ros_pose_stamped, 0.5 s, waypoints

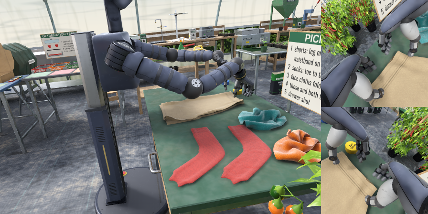R 693 -36 882, -12 17 -98, 93 36 -5, 56, tips 15 12 124, 21 82 125, 4 82 125, -13 83 122, -28 85 109. L 693 68 882, -14 -17 -98, -91 42 6, 56, tips 15 -12 124, 21 -82 125, 4 -82 125, -13 -83 122, -28 -85 109. Base. Camera 151 -1133 1317, 7 92 -38, 99 -11 -9
right_pose: {position: {x: 0.6929, y: -0.0365, z: 0.8821}, orientation: {x: -0.566, y: -0.818, z: -0.036, w: 0.099}}
right_gripper: {position: 0.0557}
right_thumb: {thumb_x: 0.0149, thumb_y: 0.0115, thumb_z: 0.1242}
right_index: {index_x: 0.0206, index_y: 0.0823, index_z: 0.1250}
right_middle: {middle_x: 0.0039, middle_y: 0.0821, middle_z: 0.1249}
right_ring: {ring_x: -0.0125, ring_y: 0.0828, ring_z: 0.1217}
right_little: {little_x: -0.0279, little_y: 0.0845, little_z: 0.1090}
left_pose: {position: {x: 0.6934, y: 0.0685, z: 0.8824}, orientation: {x: 0.538, y: -0.836, z: 0.033, w: 0.104}}
left_gripper: {position: 0.0556}
left_thumb: {thumb_x: 0.0151, thumb_y: -0.0116, thumb_z: 0.1242}
left_index: {index_x: 0.0210, index_y: -0.0821, index_z: 0.1251}
left_middle: {middle_x: 0.0039, middle_y: -0.0823, middle_z: 0.1251}
left_ring: {ring_x: -0.0127, ring_y: -0.0829, ring_z: 0.1219}
left_little: {little_x: -0.0281, little_y: -0.0848, little_z: 0.1095}
base: {forward: 0.0000, left: 0.0000, turn_left: 0.000}

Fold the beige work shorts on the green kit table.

right_pose: {position: {x: 0.6959, y: -0.0349, z: 0.8383}, orientation: {x: -0.566, y: -0.818, z: -0.037, w: 0.099}}
right_gripper: {position: 0.0561}
right_thumb: {thumb_x: 0.0150, thumb_y: 0.0113, thumb_z: 0.1242}
right_index: {index_x: 0.0205, index_y: 0.0825, index_z: 0.1250}
right_middle: {middle_x: 0.0039, middle_y: 0.0823, middle_z: 0.1249}
right_ring: {ring_x: -0.0125, ring_y: 0.0830, ring_z: 0.1217}
right_little: {little_x: -0.0278, little_y: 0.0846, little_z: 0.1090}
left_pose: {position: {x: 0.6957, y: 0.0688, z: 0.8382}, orientation: {x: 0.538, y: -0.836, z: 0.033, w: 0.104}}
left_gripper: {position: 0.0560}
left_thumb: {thumb_x: 0.0151, thumb_y: -0.0113, thumb_z: 0.1242}
left_index: {index_x: 0.0210, index_y: -0.0823, index_z: 0.1251}
left_middle: {middle_x: 0.0039, middle_y: -0.0825, middle_z: 0.1252}
left_ring: {ring_x: -0.0127, ring_y: -0.0831, ring_z: 0.1219}
left_little: {little_x: -0.0280, little_y: -0.0848, little_z: 0.1095}
